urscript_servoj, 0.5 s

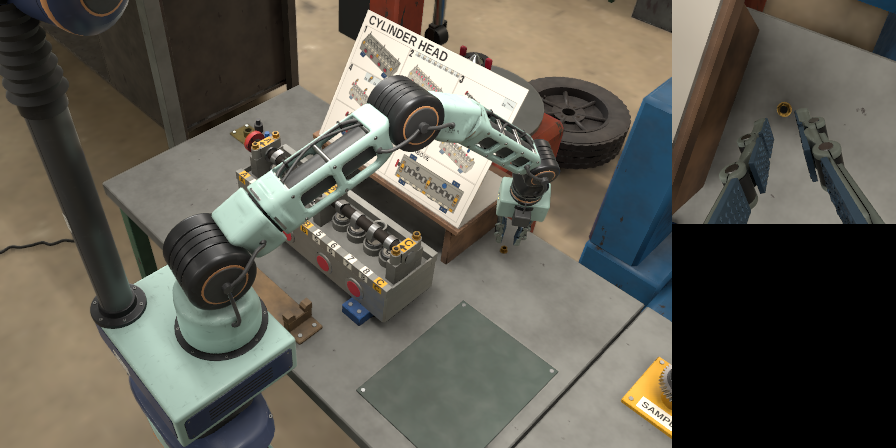R joints 9 63 -8 67 28 43 111, 700 -92 71, 21 17 -96, 61 -79 -1, 26. Torso joints 426. Base. Camera -250 -600 1120, 46 53 -71, 75 -66 0
servoj([0.1526, 1.0925, -0.1334, 1.1758, 0.4926, 0.7571, 1.9433])
rq_move(208)
set_torso([0.426])
set_base([0.000, 0.000, 0.0000])

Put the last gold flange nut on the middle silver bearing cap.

servoj([0.1496, 1.1298, -0.1286, 1.1545, 0.4993, 0.7337, 1.9422])
